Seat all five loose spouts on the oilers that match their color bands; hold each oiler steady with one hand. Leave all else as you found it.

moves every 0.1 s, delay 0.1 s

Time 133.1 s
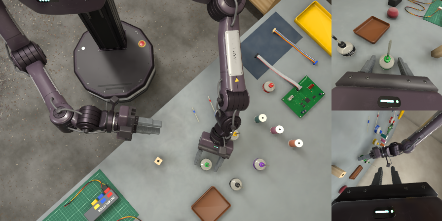C581 R497706266598516489519421558024e382717329 L537744234475566429405500533064e544678357

R499503512516500500500 L501479508
R500504514518500501500e500500499 L503472511
R501504514518500502500e498498495 L503470513500499500500
R502504511518500502500e503497498 L502471513503495500500
R503504510518501502500e505496497 L501474514506491500460
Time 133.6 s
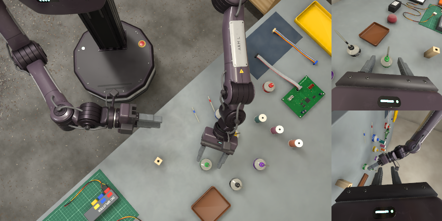C581 R497708271598520493521409536024e383718330 L539734238476566428405500532064e547673363

R505504508518501502500e504494494 L500477519507488500460
R506503507517501502500e502492490 L497481525508486500460
R505502505515501502500e504492491 L494484531509485501500
R503502503511500502500 L491486537509485501460
R502500502505500501500 L488489542509486500468
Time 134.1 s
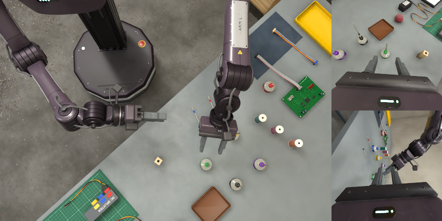C581 R501711275597525499525403504024e384716328 L538723250492575434400496509044e550666371

L486492546509486500500
R498499501500500500500 L484496548508486500500
R498499501 L483501549508487500500
L482507548508487501500
L483512546508487501500
